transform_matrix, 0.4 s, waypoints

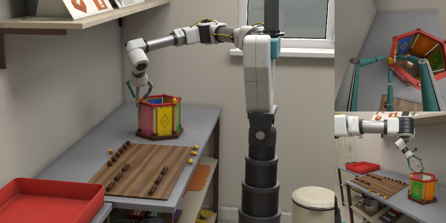R 636 -423 186, 23 -62 -75, -89 17 -42, 47, tips 0 -27 200, 23 13 200, -31 18 200. Base. Camera -195 1854 793, 28 -92 -27, -96 -29 -1
matrix: -0.384 -0.894 0.232 0.636 -0.767 0.169 -0.619 -0.423 0.514 -0.416 -0.750 0.186; gripper: 0.047; thumb: 0.000 -0.027 0.200; index: 0.023 0.013 0.200; middle: -0.031 0.018 0.200
base: 0.000 0.000 0.000

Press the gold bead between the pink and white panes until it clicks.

matrix: -0.323 -0.944 0.066 0.637 -0.935 0.307 -0.178 -0.427 0.148 -0.120 -0.982 0.206; middle: -0.031 0.018 0.199
